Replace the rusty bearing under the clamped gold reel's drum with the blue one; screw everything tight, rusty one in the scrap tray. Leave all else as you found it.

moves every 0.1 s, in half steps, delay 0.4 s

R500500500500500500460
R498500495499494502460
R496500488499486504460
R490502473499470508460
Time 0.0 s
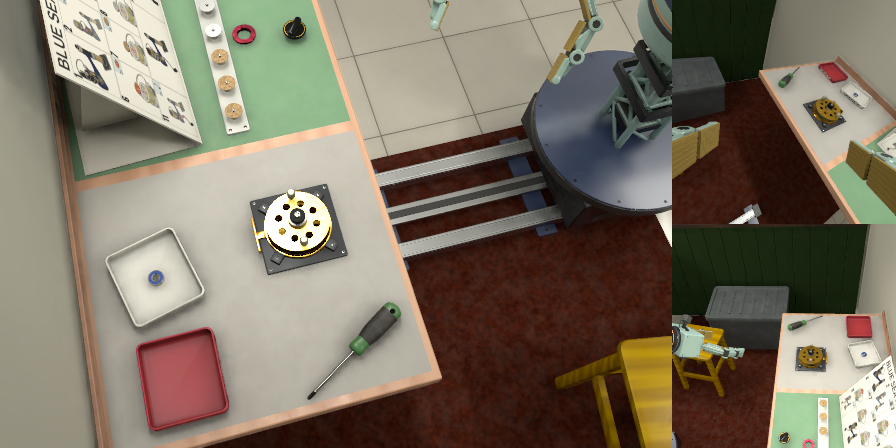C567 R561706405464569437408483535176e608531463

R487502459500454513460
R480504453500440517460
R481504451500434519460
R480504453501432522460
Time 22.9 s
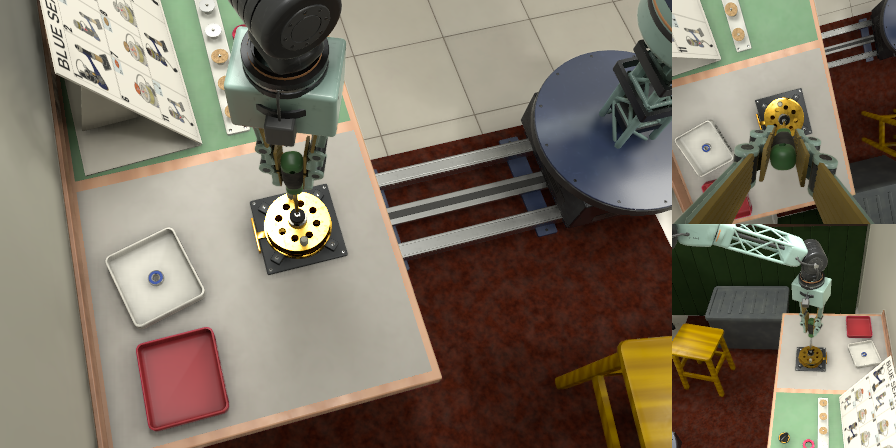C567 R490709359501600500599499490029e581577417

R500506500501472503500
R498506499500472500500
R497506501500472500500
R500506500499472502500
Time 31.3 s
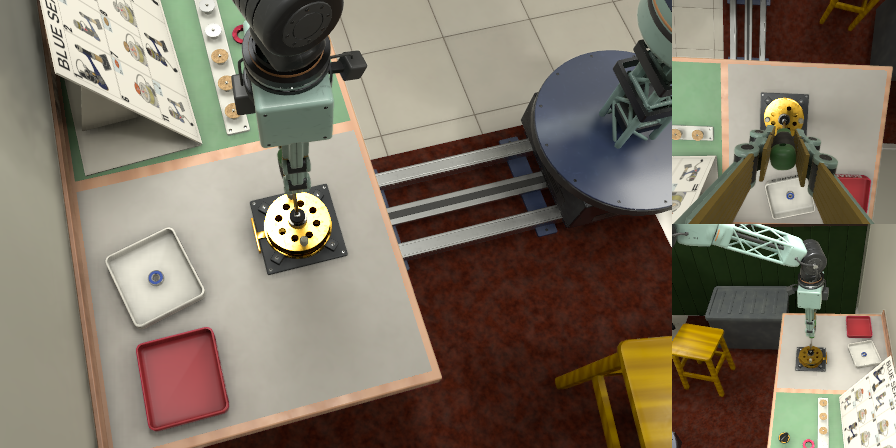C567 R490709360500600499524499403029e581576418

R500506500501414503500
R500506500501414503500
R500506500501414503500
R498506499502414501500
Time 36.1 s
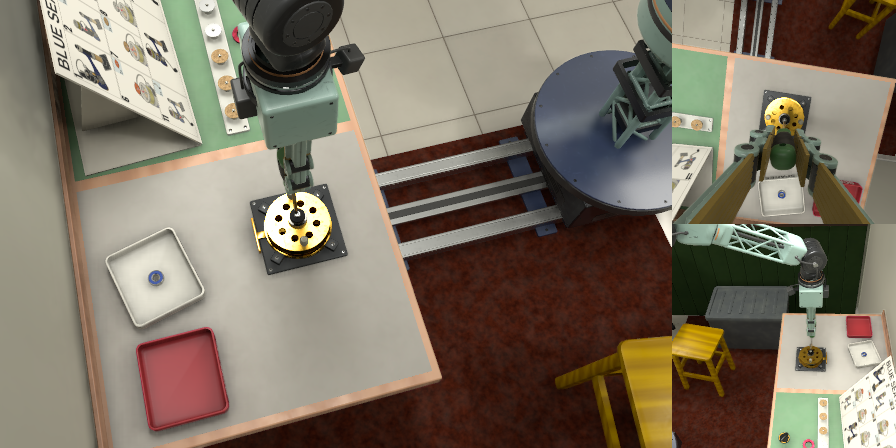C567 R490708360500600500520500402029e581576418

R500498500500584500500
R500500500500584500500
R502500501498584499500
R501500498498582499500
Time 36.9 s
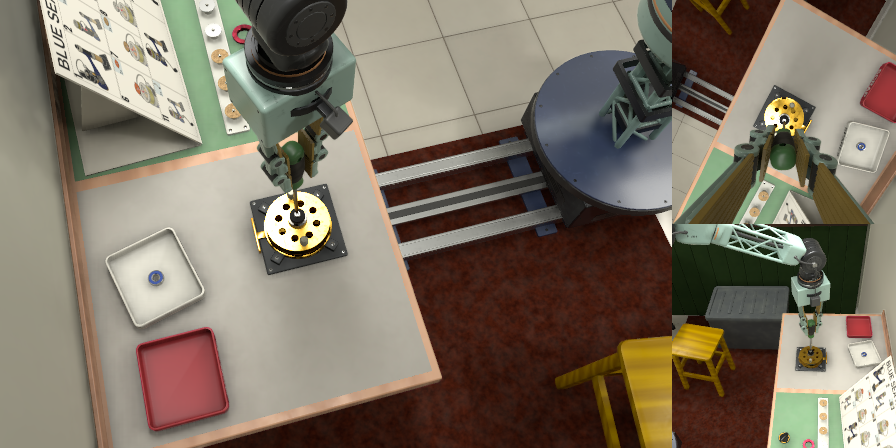C567 R491708360500600500414500448029e582575418

R500508500500464500500
R500506500500432500500
R500504500500418500500
R497504501500416500500
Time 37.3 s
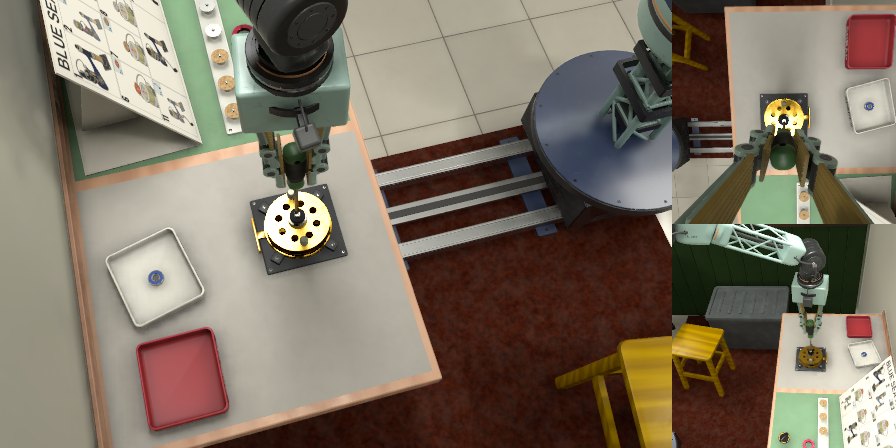C567 R491709360500600500401500489029e582575418

R499506502499414502500
R500506500499414502500
R500506500501414503500
R498504499502414501500
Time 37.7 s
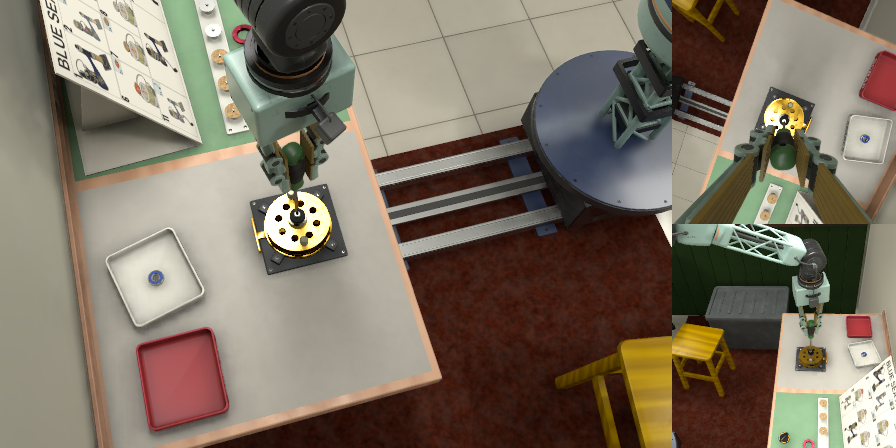C567 R491709360500600500417500445029e581576418

R498504499500414500500
R498506499500414500500
R498506499499416502500
R500506500501416503500
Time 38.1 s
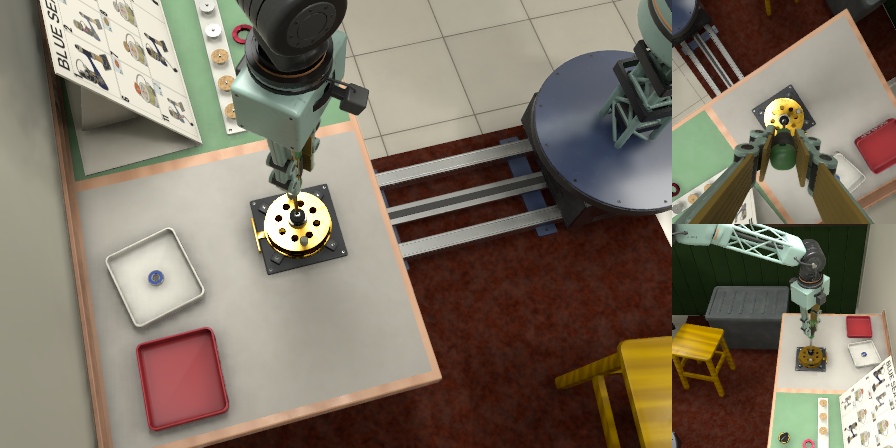C567 R491709360500600500464500407029e582575418

R500506500499414502500
R498506499499414502500
R498504499500414500500
R498504499501414503500
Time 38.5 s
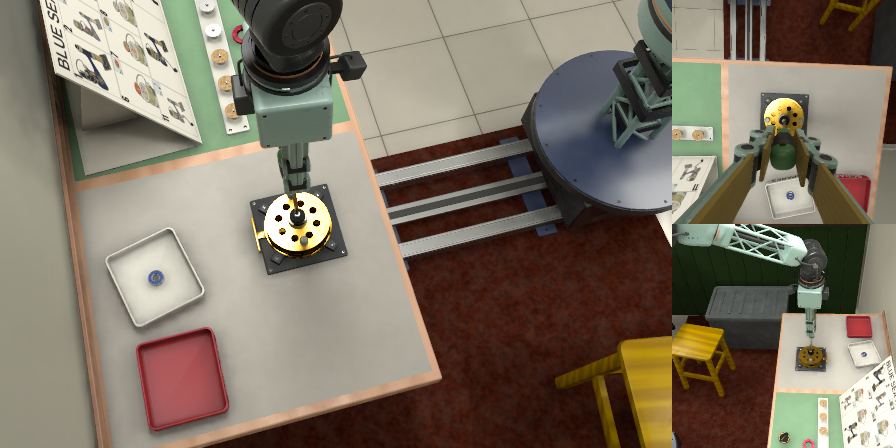C567 R490709360500600500524499403029e581576418

R501504498501414503500
R500504500499416502500
R500504500499416502500
R500506500499414502500
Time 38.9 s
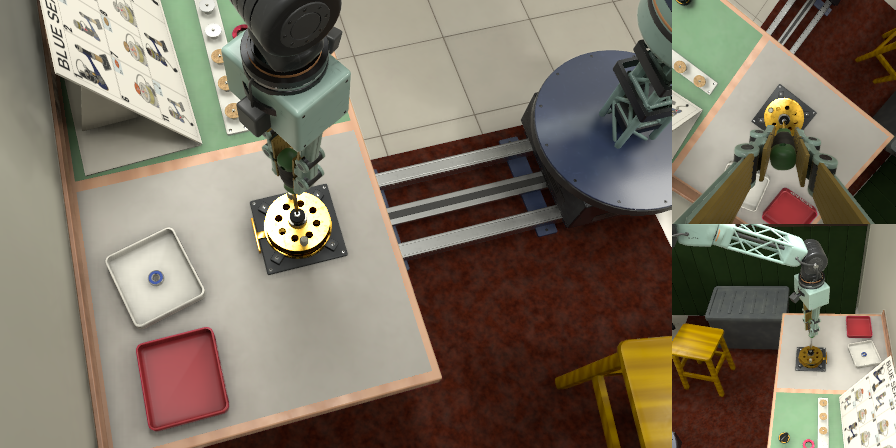C567 R490709360501600500576499435029e581576418

R500506500501414503500
R498504499502416501500
R498504499499414502500
R500504500499414502500
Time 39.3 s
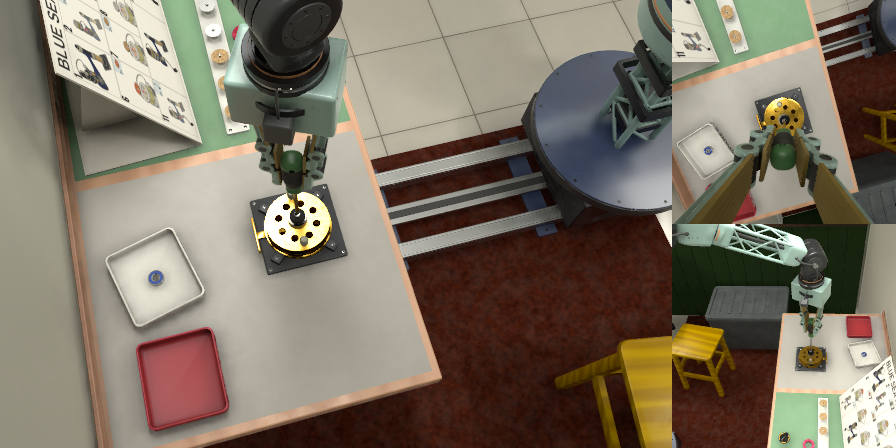C567 R490709360500600499600500491029e581576418

R500504500499416502500
R501504498501416503500
R500504500499414502500
R500504500499414502500
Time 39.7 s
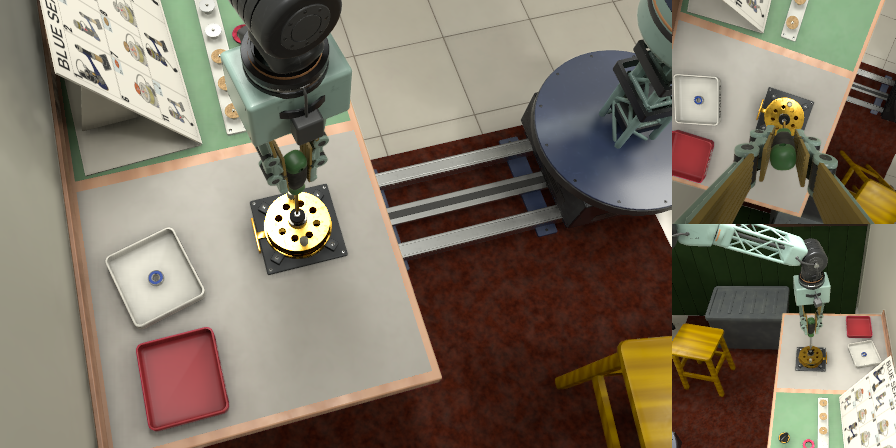C567 R490709359501600499587500550029e581577418

R500506500499416502500
R500506500499416502500
R500504500499414502500
R500504500499424502500
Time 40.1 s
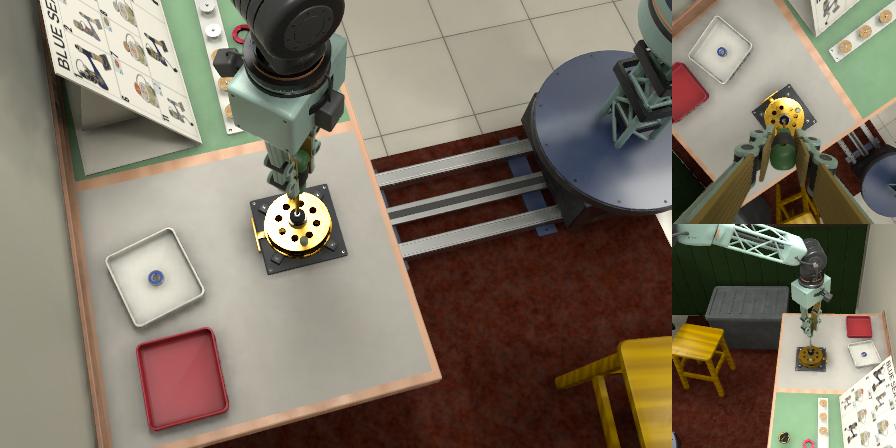C567 R491709359500600500542500591029e581576417

R500506500499456502500
hold
hold
R500498500
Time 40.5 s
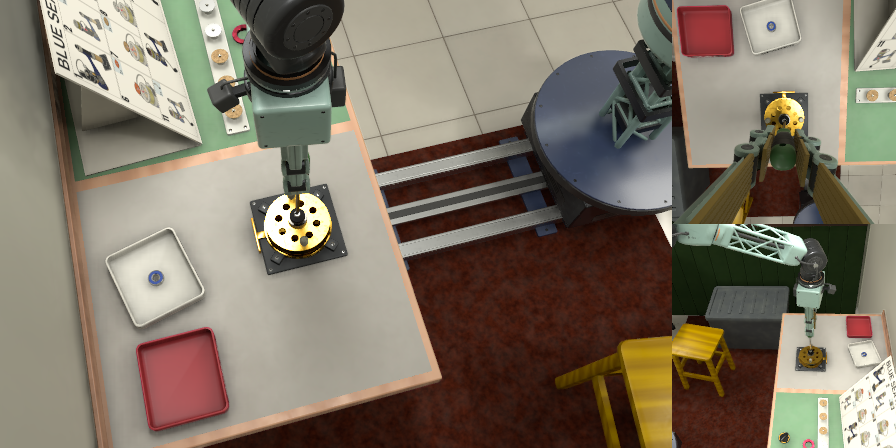C567 R491709359501600500482500598029e581576417

R500494500499504502500
R500492500499532502500
R498496499500564500500
R498500499500582500500
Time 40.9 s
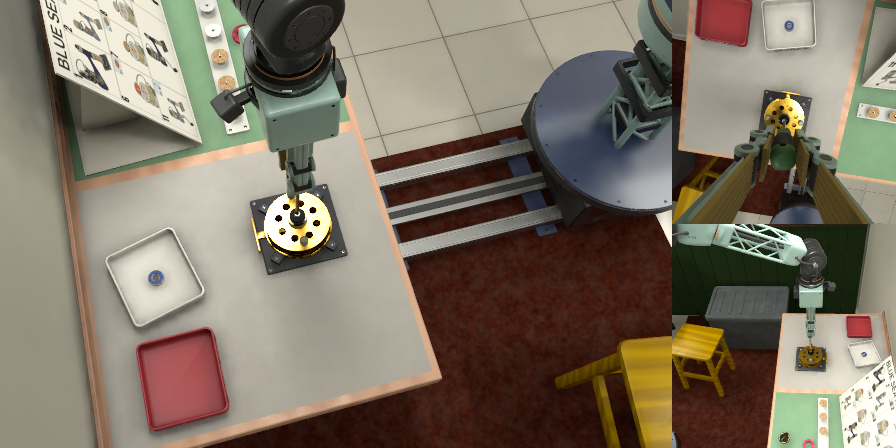C567 R491709359500600500471500596029e581576417

R498500499500584500500
R500498500500584500500
R500500500500584500500
R500500500500582500500
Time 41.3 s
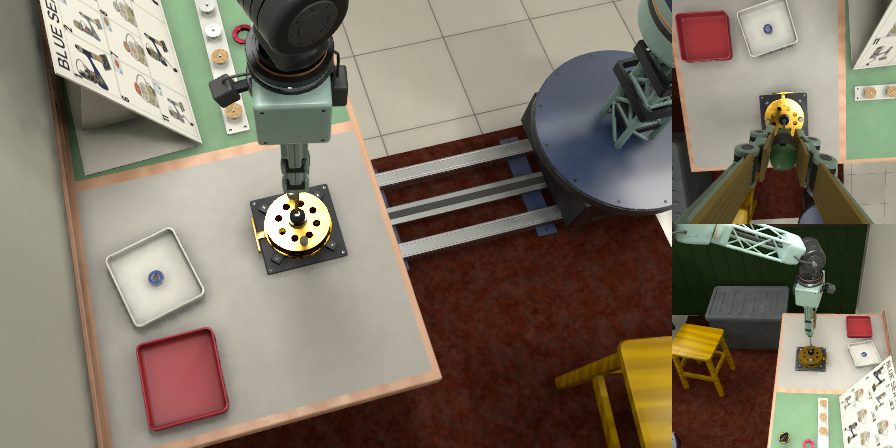C567 R490708359500600500501500600029e582575418

R500500500498582499500
R500500500498584499500
R499500502500584500500
R500500500501584498500
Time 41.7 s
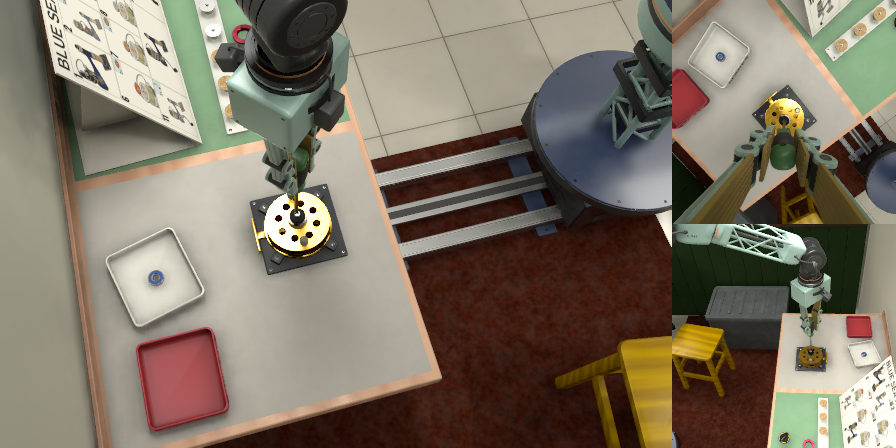C567 R490708359499600500559500581029e582575417

R500500500500582500500
R498500499500584500500
R500500500500584500500
R499500502500584500500
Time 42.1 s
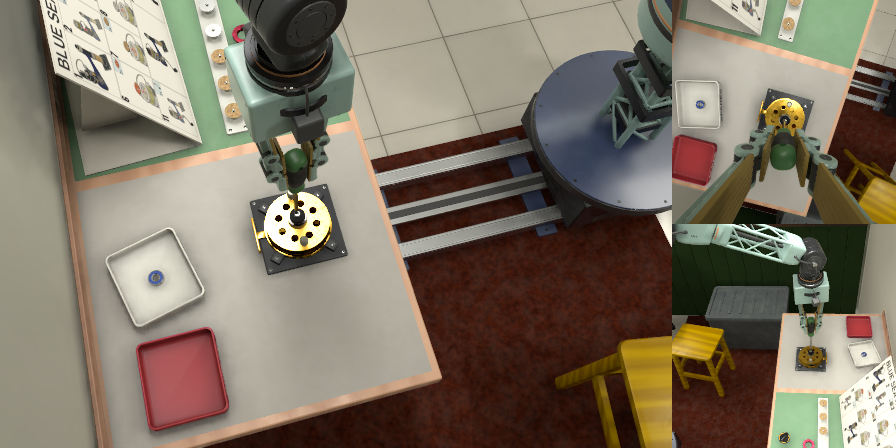C567 R490708359499600500595501532029e582575418

R499502502498584499500
R499500502498584499500
R500500500500584500500
R502498501500582500500
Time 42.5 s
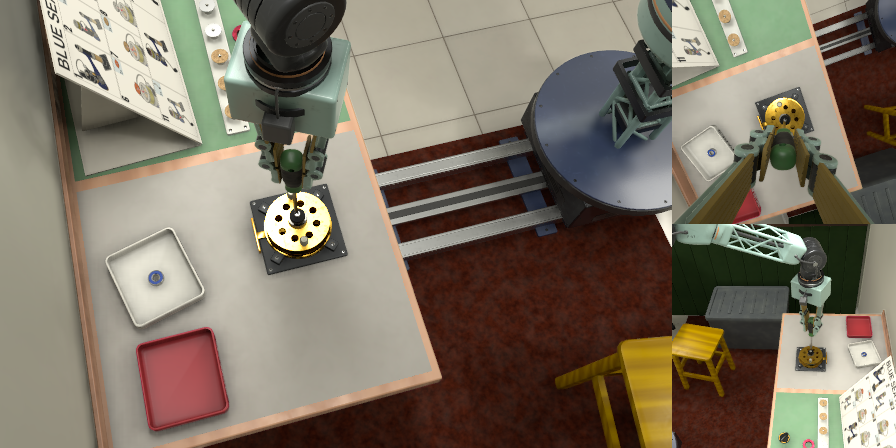C567 R490708359500600500596500471029e582576418

R502498501500582500500
R500500500500584500500
R500500500500584500500
R500500500501582498500
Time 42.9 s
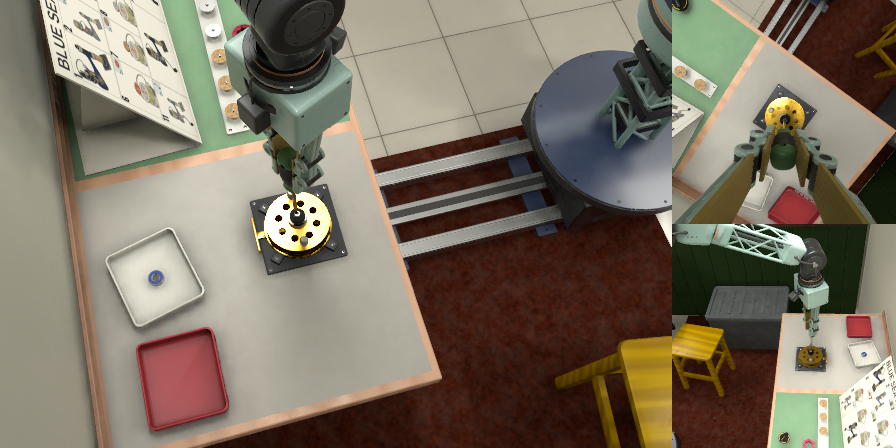C567 R490708360500600500561500421029e582575418

R502500501498584499500
R500502500498584499500
R502500501500584500500
R500498500500584500500
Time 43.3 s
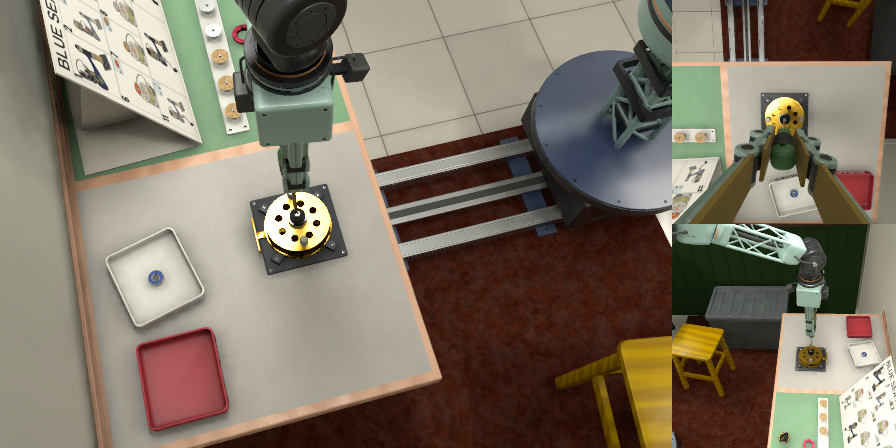C567 R490708360499600500505500400029e582575418

R501500498500582500500
R500500500500582500500
R500500500500584500500
R500500500500584500500
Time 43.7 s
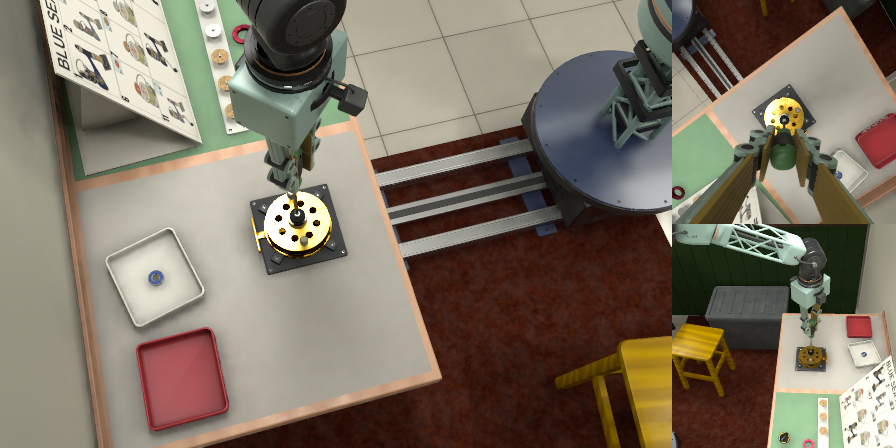C567 R491708360500600500446500416029e582575418

R501500498498576499500
R501506498500546500500
R502510501500516500500
hold
